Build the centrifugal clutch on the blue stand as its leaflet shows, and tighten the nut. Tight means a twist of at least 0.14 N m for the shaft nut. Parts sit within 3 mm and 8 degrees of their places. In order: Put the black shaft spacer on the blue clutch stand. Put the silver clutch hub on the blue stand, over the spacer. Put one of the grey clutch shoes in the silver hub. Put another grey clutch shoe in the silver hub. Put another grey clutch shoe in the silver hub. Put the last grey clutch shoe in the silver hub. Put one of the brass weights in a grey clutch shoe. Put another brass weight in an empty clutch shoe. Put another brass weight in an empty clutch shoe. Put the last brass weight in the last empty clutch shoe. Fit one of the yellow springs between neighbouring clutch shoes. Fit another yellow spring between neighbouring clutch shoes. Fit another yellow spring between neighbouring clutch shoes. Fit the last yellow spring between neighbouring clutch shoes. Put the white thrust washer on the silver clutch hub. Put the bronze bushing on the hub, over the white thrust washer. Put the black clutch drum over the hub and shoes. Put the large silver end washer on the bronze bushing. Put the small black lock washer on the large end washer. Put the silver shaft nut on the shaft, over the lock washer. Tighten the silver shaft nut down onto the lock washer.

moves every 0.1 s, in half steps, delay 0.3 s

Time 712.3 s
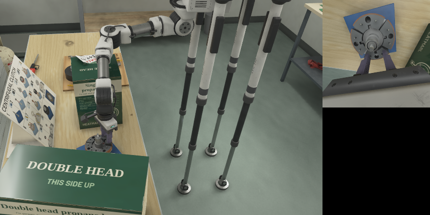C539 R454736479500600499438500579036e449661567

R500508500
R500508498
R500508500
R500504500
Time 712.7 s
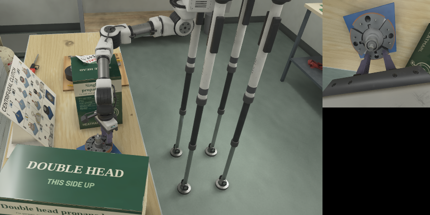C539 R454737479500600499438500579036e450661567

hold
hold
R500504500500500500510
R500504500500500500507
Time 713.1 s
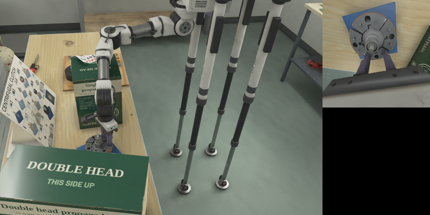C539 R454738479500600499438500579036e450662567

hold
hold
hold
hold
hold
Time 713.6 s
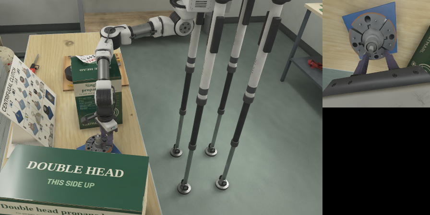C539 R454738479500600499438501579043e450662567

hold
R500492500
R500476500
R500452500
R500430500500502500500
R498408500
R500394502500502500476
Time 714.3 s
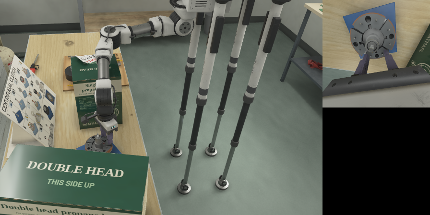C539 R454735479500600499438500579043e449659568

R498390510500506500500e498448512
R498390518500508500500e498450518
R497392528500508500500e495452530
R495392538500508500500e495446536
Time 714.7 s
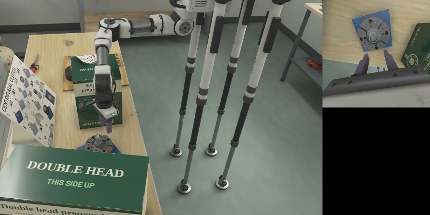C539 R454714479499600499440500580043e449648570

R495398546500508498500
R491402554502508498500
R489416568502510500500
R488436584500510500500
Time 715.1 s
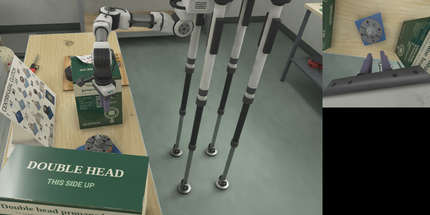C539 R454691486499600499445501584019e448637578

R488462600500508500500
R486484610500508500500
R484496612500508498500
R484500612502508498500
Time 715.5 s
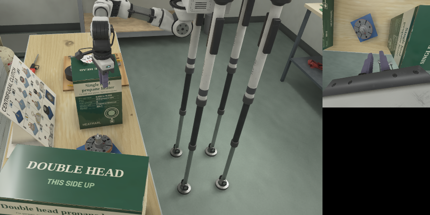C539 R451675502499600499451501587019e446629594

R486502614502508498500e510510608
R486502614500510500500e516516610
R484502614500510500500
R484500614502508500500
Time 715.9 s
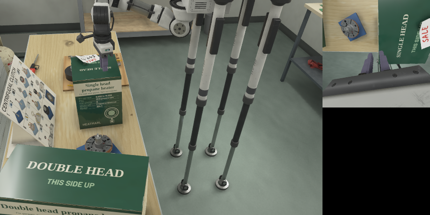C539 R449674526499600499456500590019e447629618

R486502614502508498500
R486500614500508498500e554500603
R486500614500508500500e568486601
R486500612500508500500
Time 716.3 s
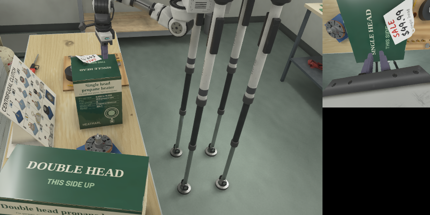C539 R446674550499600499462500593019e454632642

R486502612500510500500
R486506612502510500500
R488522608502508500500e581494572
R490544596502508500500e575500562
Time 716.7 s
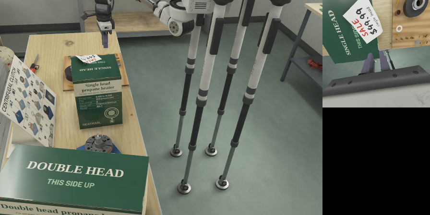C539 R443674574499600498468501595019e469633663

R493572572502510500500
R495596546500508500500
R497608530500508500500
R504610524500508500500
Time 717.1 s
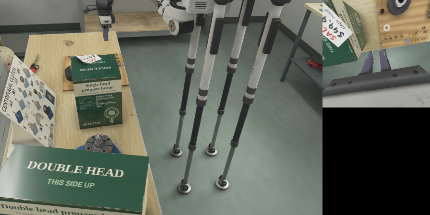C539 R440681596499600499475500597019e483636676

R506610524502508500500
R508610522502510500500
R508610522500510502500
R510608522500508502500
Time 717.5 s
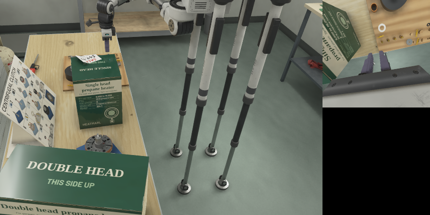C539 R441704603499600499481501598019e487647681

R510602520500508500500
R508592518500508500500e516554506
R508574514
R506558510500504502500
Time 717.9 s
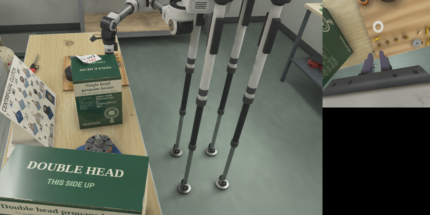C539 R442727608499600499487501599019e491658683

R504538508
R502524506
R500510504
hold
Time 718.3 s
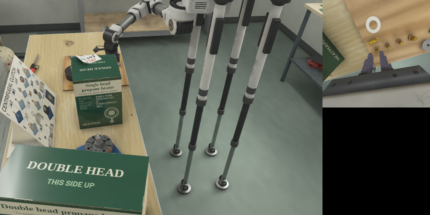C539 R444743610499600499491501600019e493665684

hold
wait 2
R502502498
R504506498
R506510498500500498500
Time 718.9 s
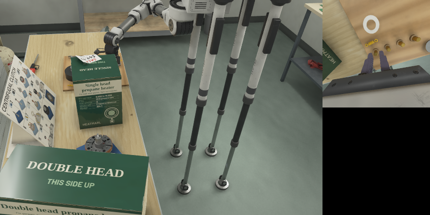C539 R444744611499600499491501600019e493666684

R504510498
R504510498
R502512500
R500512500
